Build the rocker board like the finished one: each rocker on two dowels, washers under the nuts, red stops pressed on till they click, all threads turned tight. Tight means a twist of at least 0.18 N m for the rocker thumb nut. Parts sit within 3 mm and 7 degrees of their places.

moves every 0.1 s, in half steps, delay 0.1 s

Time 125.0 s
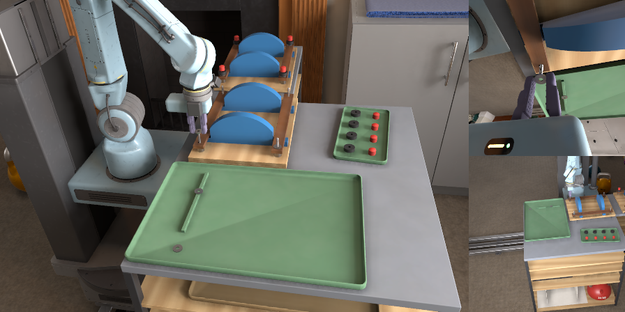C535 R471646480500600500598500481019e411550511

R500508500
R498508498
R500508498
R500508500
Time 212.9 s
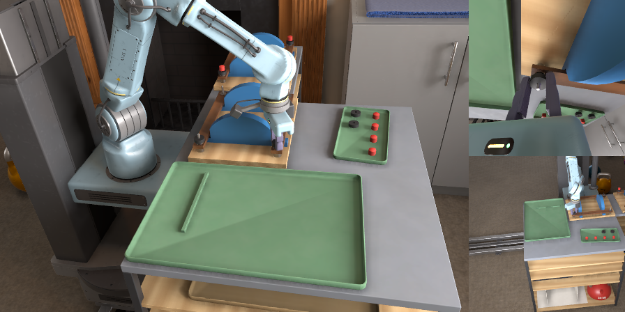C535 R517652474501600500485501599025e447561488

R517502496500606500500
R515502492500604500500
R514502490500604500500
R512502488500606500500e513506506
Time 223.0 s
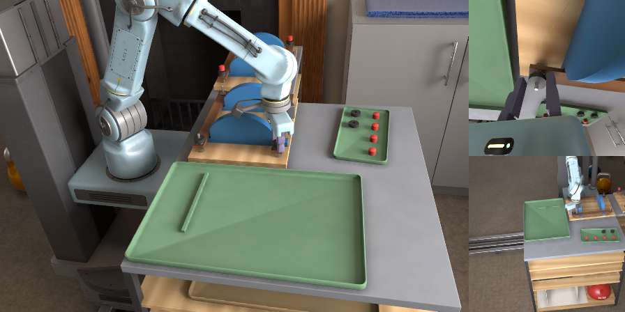C535 R517652475501600500470500595034e448561488

R489500490500394500500
R490500488500394500500
R492500489500394500500
R496500487500394500500
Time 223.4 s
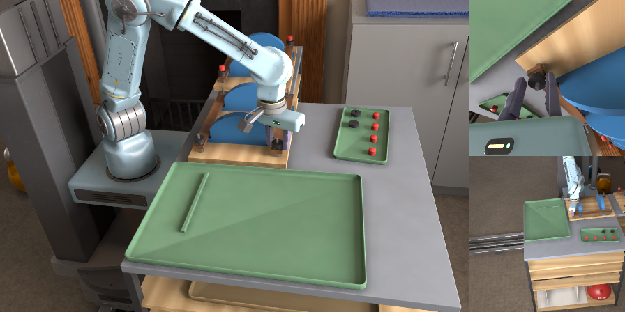C535 R514652473500600500410501545034e444561483

R500500486500394500500
R502500484500394500500
R504500484500394500500
R506500487500396500500
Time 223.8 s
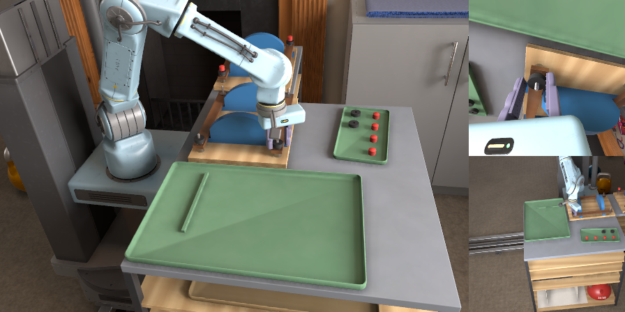C535 R514652469500600499406500466034e442563476

R507500493500418500466
R506500499500462500500
R504500503e501506490
R502500502
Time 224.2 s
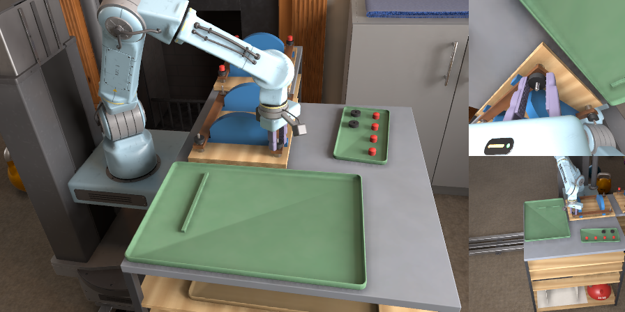C535 R516652469501600499432500427026e442566471

hold
hold
hold
hold
R495502503502544500500
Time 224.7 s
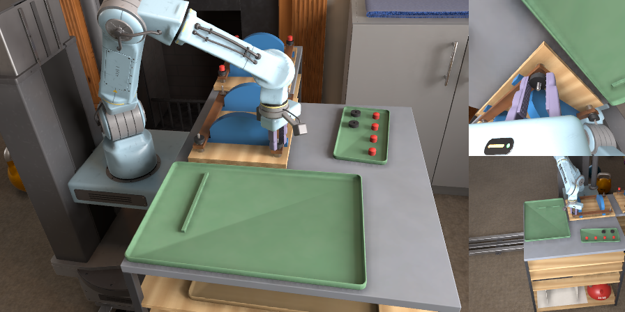C535 R516652469501600499432500427025e442566470

R493502507502588500500
R495502509500602500500
R496502512500604500500
R500502512500604500500
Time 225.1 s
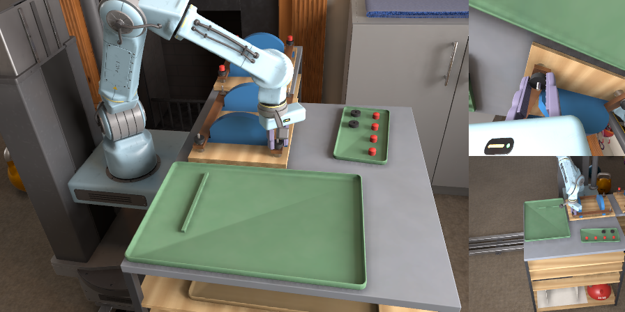C535 R515652470501600500404501471025e443564475

R502502512500606500500
R505502511500604500500
R507502509500602500500
R511502510500604500500
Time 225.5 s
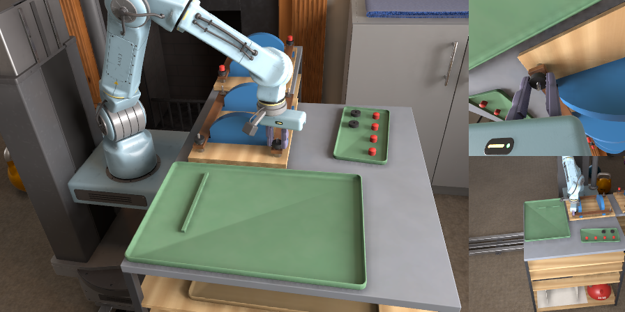C535 R515652472501600500412501548025e444562483

R513502508500604500500
R514502504500604500500e514502512
R514502502500602500500
R516502498500604500500
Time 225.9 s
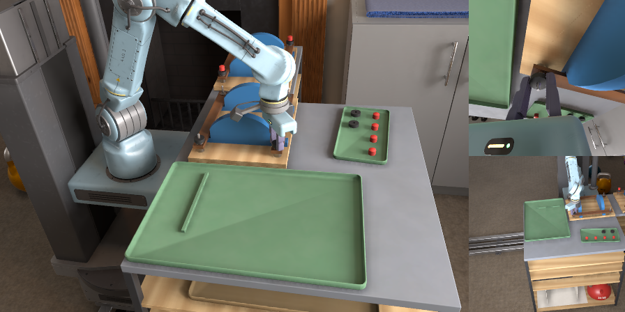C535 R517652474501600500473501596025e447561487

R517502496500606500500
R515502494500606500500
R516502490500608500500
R514502488500610500500
